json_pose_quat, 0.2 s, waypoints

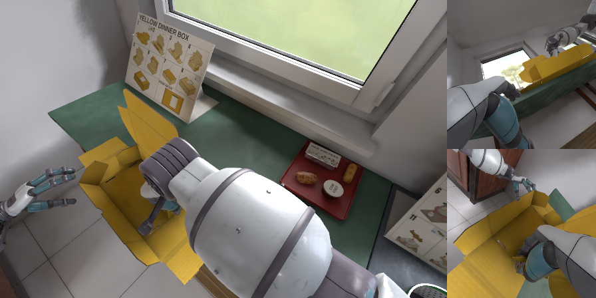R 736 243 801, 13 -31 -94, 14 95 -29, 17, tips 26 54 150, 32 74 152, 4 109 152. L 678 648 677, 78 -51 -37, -31 21 -93, 119, tips 22 14 152, 30 -130 153, 6 -130 154. Base. Camera 551 49 1347, 61 23 -76, 42 -91 6
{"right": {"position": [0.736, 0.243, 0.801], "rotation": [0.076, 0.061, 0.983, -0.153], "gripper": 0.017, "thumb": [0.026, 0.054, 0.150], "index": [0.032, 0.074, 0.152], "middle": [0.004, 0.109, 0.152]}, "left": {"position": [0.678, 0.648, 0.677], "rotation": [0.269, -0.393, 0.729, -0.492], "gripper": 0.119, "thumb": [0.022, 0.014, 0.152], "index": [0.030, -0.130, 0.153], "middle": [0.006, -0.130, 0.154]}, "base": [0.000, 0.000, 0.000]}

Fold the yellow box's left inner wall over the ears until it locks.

{"right": {"position": [0.736, 0.241, 0.790], "rotation": [0.064, 0.053, 0.982, -0.171], "gripper": 0.002, "thumb": [0.029, 0.081, 0.137], "index": [0.030, 0.056, 0.144], "middle": [0.006, 0.121, 0.154]}, "left": {"position": [0.679, 0.649, 0.675], "rotation": [0.268, -0.394, 0.729, -0.492]}}
